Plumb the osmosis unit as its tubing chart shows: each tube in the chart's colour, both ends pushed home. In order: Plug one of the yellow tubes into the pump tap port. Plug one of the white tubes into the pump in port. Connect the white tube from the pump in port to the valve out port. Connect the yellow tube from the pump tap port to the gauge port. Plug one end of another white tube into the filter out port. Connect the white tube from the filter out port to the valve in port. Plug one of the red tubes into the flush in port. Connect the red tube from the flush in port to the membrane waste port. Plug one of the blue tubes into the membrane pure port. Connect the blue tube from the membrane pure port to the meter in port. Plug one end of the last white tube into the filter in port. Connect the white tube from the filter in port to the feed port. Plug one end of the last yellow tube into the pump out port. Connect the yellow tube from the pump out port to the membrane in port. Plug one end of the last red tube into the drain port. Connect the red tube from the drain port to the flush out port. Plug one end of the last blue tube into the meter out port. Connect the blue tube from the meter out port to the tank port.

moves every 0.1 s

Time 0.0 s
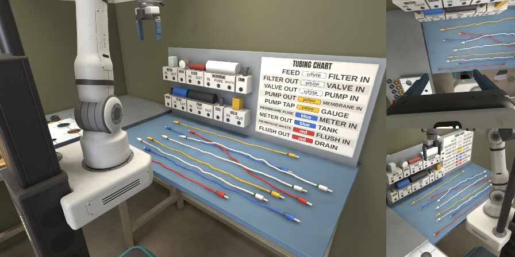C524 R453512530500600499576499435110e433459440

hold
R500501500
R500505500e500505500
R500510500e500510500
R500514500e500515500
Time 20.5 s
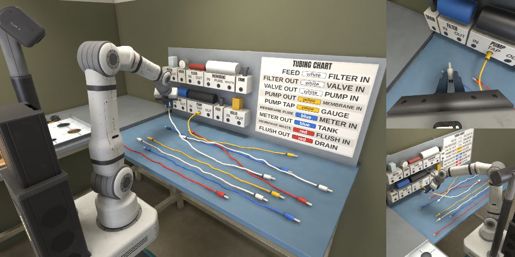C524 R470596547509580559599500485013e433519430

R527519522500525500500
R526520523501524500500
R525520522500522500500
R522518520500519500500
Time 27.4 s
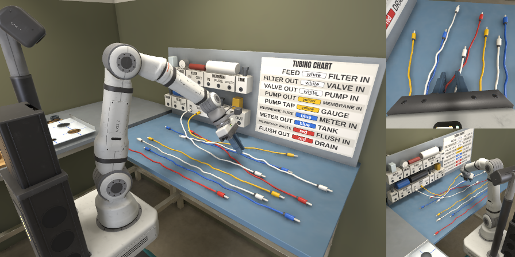C524 R549616455553581474454501411022e449521431

R524506458499517499500
R520508467499515499500
R515511478499512499500
R510513488500508499500
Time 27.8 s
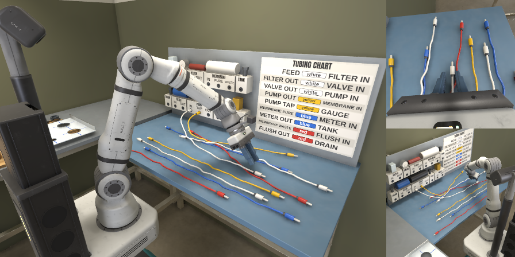C524 R558620440546580462436501424022e458524432

R505511494500505499500
R502507497
R501504499499501500500
hold
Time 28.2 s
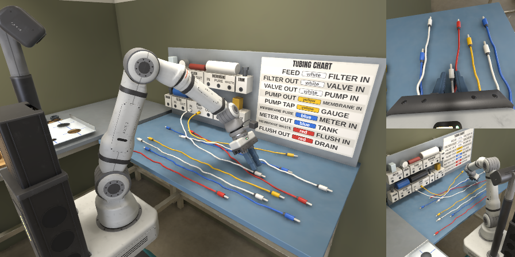C524 R560623439545580460432501427022e462525433

hold
hold
R501504498500500501500
R503508496
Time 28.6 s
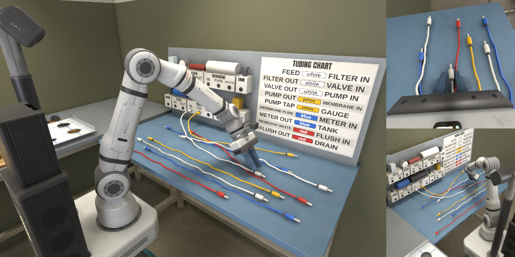C524 R560625438544580459432500427022e462525433

R505509497
R506507501
R505507505
R503506506
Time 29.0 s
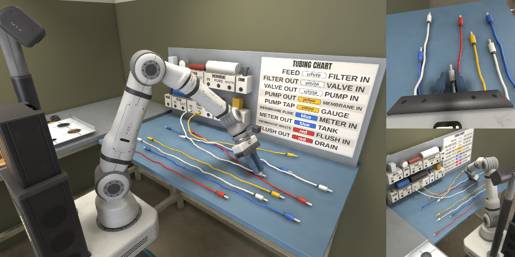C524 R562628439544580459432500427022e466527435

R501505504
R499505501
R499504500
hold
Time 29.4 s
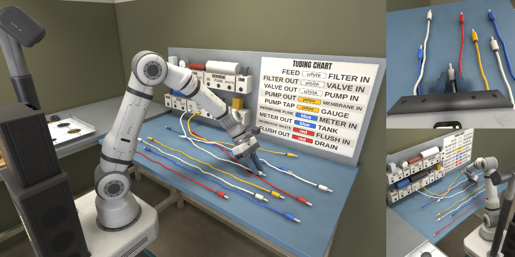C524 R562630440544580459432500427022e467528435

hold
R499500500500500500478
hold
hold
hold
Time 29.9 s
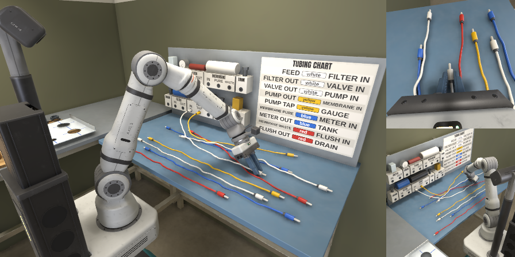C524 R562630440544580459432500427014e467527435

R500499500
R499496500
R498490503500498500500
R496484506500496500500
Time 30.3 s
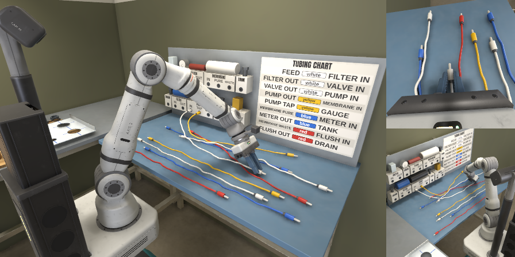C524 R561628440545580460433500426013e465527435

R495479511500493500500
R493476516500489500500
R492474523500484500500
R492474529500480500500
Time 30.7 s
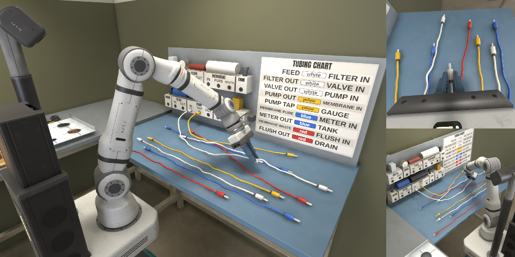C524 R558618447551580467446500416013e457523433

R493475533501477500500
R493475535500476500500
R493477536500475500500
R494480538500475500500
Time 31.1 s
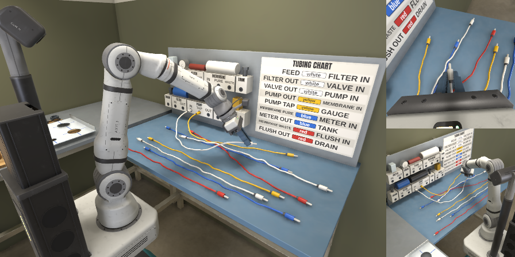C524 R555607462559580487478500402013e447521430

R496483539501475499500
R496487540501475499500
R495491540500475500500
R493495541500475500500
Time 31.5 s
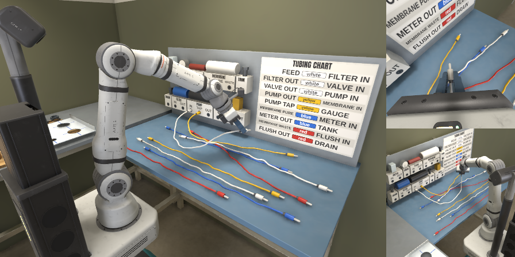C524 R553602479559580510516500401013e444520429

R492500541500475500500
R489504540500474500500
R489508539501475500500
R491511536501477500500
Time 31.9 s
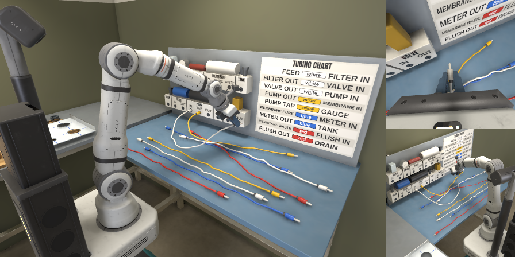C524 R548603497552580531551500414013e446521431

R496513532500480500500
R500513528500482500500
R504512522500486500500
R507510515500491500500
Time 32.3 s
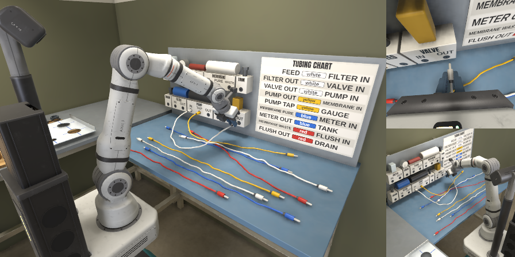C524 R548608509542580544572500430013e453523436

R506506509500495500500
R504503505500497500500
R502501502
hold
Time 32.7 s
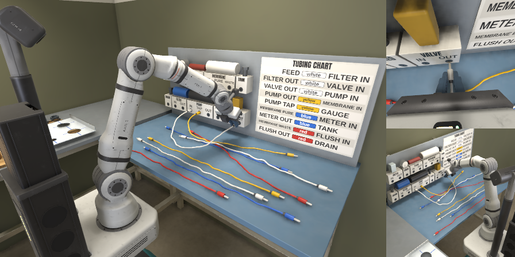C524 R549610512539580546575501434013e457524438

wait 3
R500500501
R500501503
R502502504
R503501504
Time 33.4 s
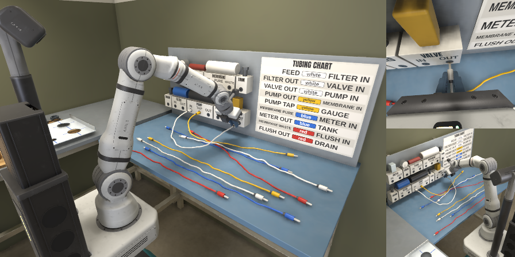C524 R550611513539580546575500434013e457525439

R504500504
R503499504
R504500504
R504500504
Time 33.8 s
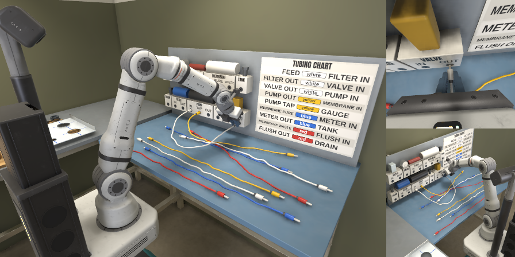C524 R551611515539580546576501434013e459525440

R504500505
R505500506
R505500505
R505500506
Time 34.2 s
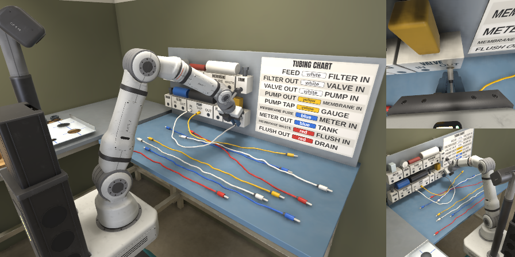C524 R552611516539580545575500434013e460526441

R506500507
R507500508
R507500507
R501501501500500500500
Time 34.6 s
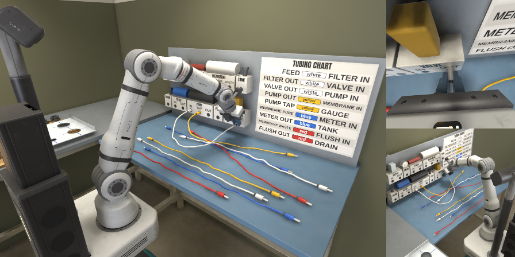C524 R553611517538581545576501434013e461527442

R501500501501500499500
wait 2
R501500501
hold
R501500501501500499500
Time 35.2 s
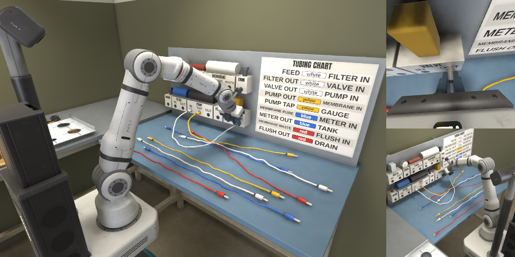C524 R553611517539580545576501434013e461527442

hold
R500500500
hold
hold
R500500500500500500514
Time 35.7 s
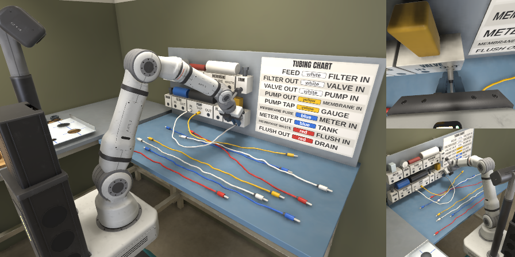C524 R553611517539580546576500434013e460526442

R500500500500500500509
hold
hold
R498498498
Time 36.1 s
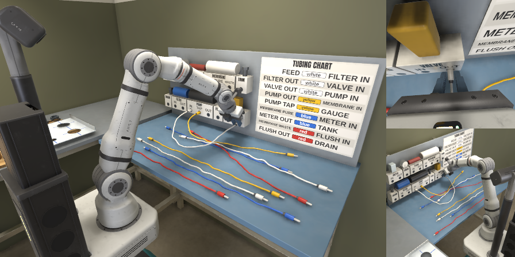C524 R553611517539580546576500434022e460526442

R496494495500501500500
R495491492500502500500
R496490488500504500500
R501491484500508500500
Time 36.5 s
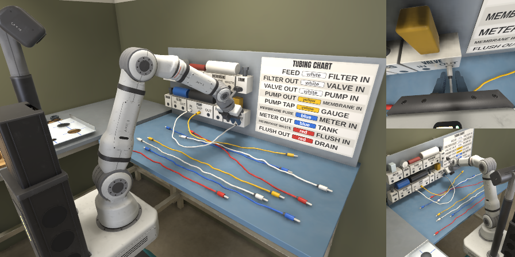C524 R552608514541580544573500432022e457525439

R509494481500512500500
R519500479500516500500
R529506476500521500500
R535510474500524500500
